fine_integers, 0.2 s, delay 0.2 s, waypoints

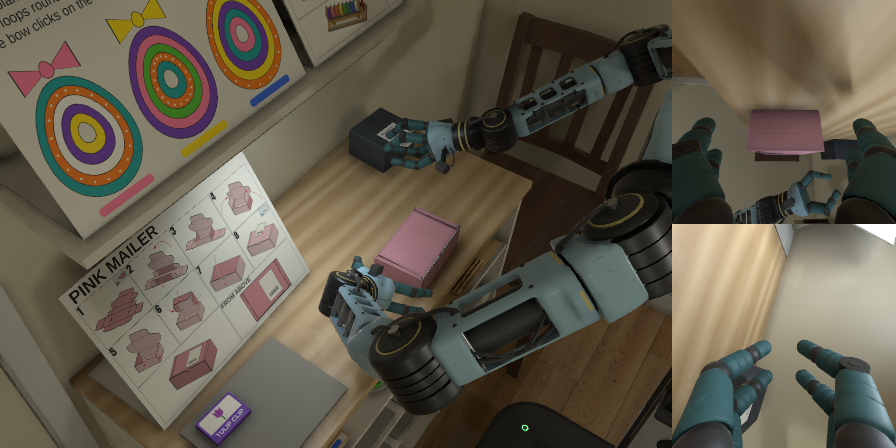R 601 -129 143, 84 37 -38, 29 28 91, 26, tips 18 -21 131, 19 21 131, -19 21 131, -19 -21 131. L 442 124 55, 5 -74 -67, 100 7 0, 112, tips 19 77 125, 19 -76 125, -19 -76 125, -19 76 125. Base. Camera 46 809 1066, 41 -54 -73, -80 -60 -1
60097,-12898,14323,10554,18967,11566,2555,1838,-2054,13114,1857,2122,13114,-1857,2083,13074,-1857,-2092,13127,44168,12443,5472,16513,17791,-7358,11170,1907,7656,12489,1857,-7623,12503,-1857,-7603,12476,-1857,7630,12520,0,0,0

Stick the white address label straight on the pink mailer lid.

58101,-22773,8902,16197,15214,8733,2548,1838,-2069,13118,1857,2177,13124,-1857,2092,13120,-1857,-2112,13133,44175,12427,5483,16515,17786,-7349,11170,1903,7675,12479,1857,-7659,12525,-1857,-7664,12535,-1857,7663,12503,9,-5,-4
